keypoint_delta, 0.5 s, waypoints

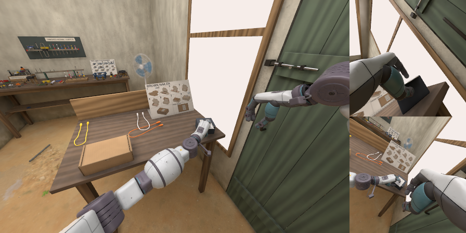R 333 290 436, -5 99 16, -25 -17 95, 24, tips 21 36 154, 30 80 155, 6 80 155. L 223 515 691, 42 53 74, -27 85 -46, 19, tips 22 -30 153, 23 -85 155, 8 -54 93. Base. Head 0 31. Camera 1413, 0 52 85, 100 0 0

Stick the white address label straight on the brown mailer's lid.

R500500500501501496499499504t500500500i500500500m500500500 L500500500502493503497507496t499494500i500506500m500500500 B500500500
